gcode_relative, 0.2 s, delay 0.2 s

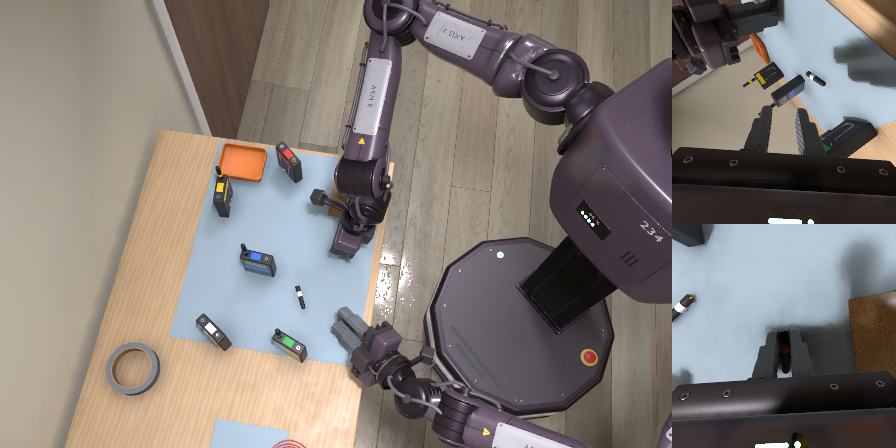R 412 -337 16, 26 -13 -96, -77 -62 -13, 12. L 509 -185 98, 8 -95 -31, 55 30 -78, 26. Camera 686 40 1302, -22 -30 -93, -81 58 0

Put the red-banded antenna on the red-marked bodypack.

T1 G91 G1 X-0.6 Y0.5 Z4.9 A0.0 B0.0 C0.0 S0.4
